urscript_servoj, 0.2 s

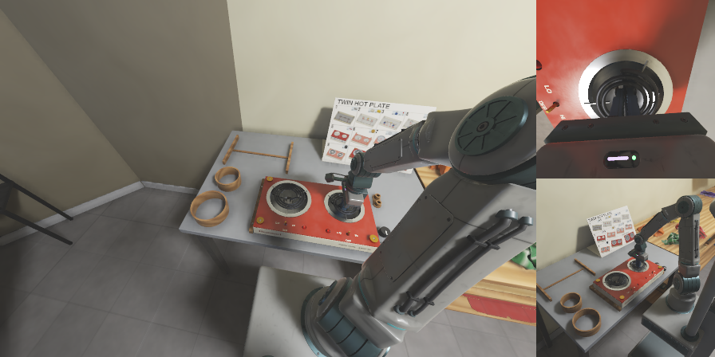R joints 36 15 31 131 -14 36 -86, 418 -56 50, 1 -1 -100, 100 0 1, 5. Torso joints 424. Base. Camera 1 163 633, 65 11 -75, 17 -99 0
servoj([0.6350, 0.2679, 0.5354, 2.2819, -0.2374, 0.6344, -1.4949])
rq_move(243)
set_torso([0.424])
set_base([0.000, 0.000, 0.0000])

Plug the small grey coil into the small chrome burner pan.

servoj([0.6341, 0.2691, 0.5348, 2.2814, -0.2384, 0.6341, -1.4938])
rq_move(219)
